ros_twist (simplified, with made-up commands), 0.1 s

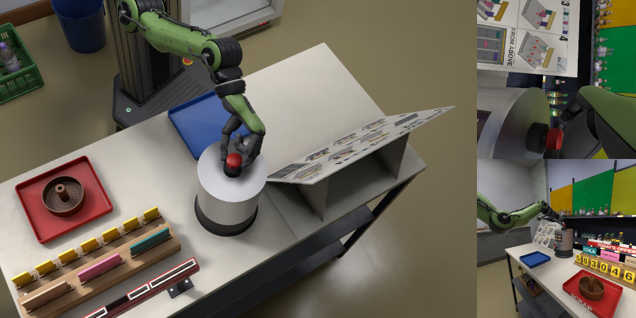R 652 -454 1113, 22 -73 -64, 96 28 0, 16, tips 15 25 124, 15 69 125, 6 44 73, -10 40 65. Base. Camera 918 -890 2058, -24 41 -88, 76 64 9

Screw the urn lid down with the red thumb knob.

twist: {linear: {x: 0.001, y: -0.005, z: 0.000}, angular: {x: 0.28, y: 0.04, z: -0.26}}
gripper: {position: 0.000}
thumb: {thumb_x: 0.001, thumb_y: 0.014, thumb_z: -0.002}
index: {index_x: 0.000, index_y: 0.000, index_z: 0.000}
middle: {middle_x: 0.000, middle_y: 0.000, middle_z: -0.017}
ring: {ring_x: 0.000, ring_y: 0.000, ring_z: -0.016}
cmd_vel: {linear: {x: 0.000, y: 0.000}, angular: {z: 0.00}}
